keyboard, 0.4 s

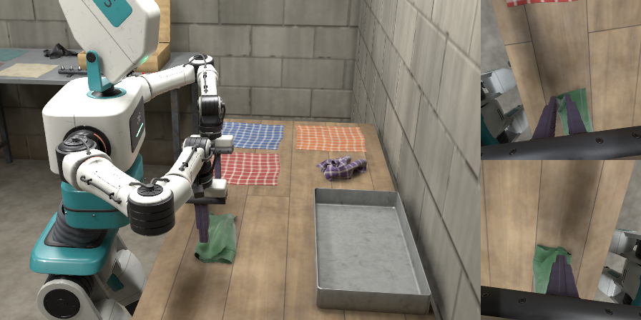R -95 795 1286, 3 99 10, -99 2 10, 0. L -84 793 1549, 2 99 -14, 99 -3 -10, 18. Base. Camera 876, 0 41 91, 100 0 0

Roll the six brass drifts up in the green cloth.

R> d23 f7 w44 k1 j1
